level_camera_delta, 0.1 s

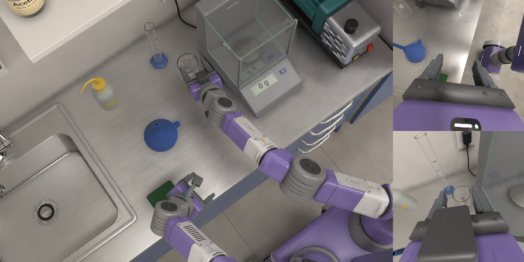R -88 1471 663, -39 41 82, 90 1 43, 60. L -65 1448 277, 34 80 50, 68 16 -72, 70. Camera 1647, -5 95 29, 100 5 0

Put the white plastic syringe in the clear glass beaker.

R515483470500501499513 L500500500500500500500
